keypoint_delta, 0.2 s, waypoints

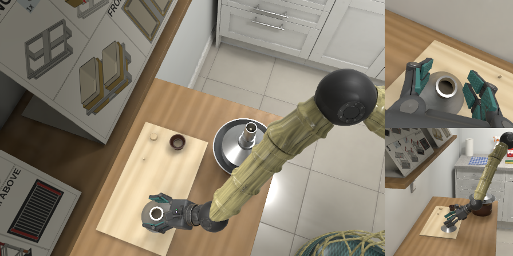R -150 1130 208, -81 57 15, 18 -1 98, 76. Camera 1196, -2 91 41, 100 2 0

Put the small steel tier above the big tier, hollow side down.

R499500500509501542493501459
